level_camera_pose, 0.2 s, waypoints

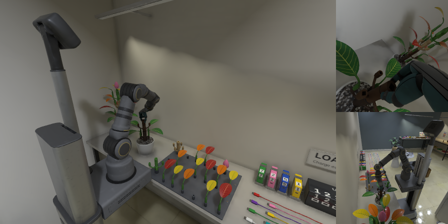R -193 457 1090, 0 100 0, -81 0 59, 9, tips 14 24 104, 13 52 105, 5 38 53. Base. Camera 715, -1 34 94, 100 2 0
R452614523500600500419500559009t500500500i500500500m500500500 B500500500

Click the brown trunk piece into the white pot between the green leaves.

R452614523500600500419500559000t505537480i508464478
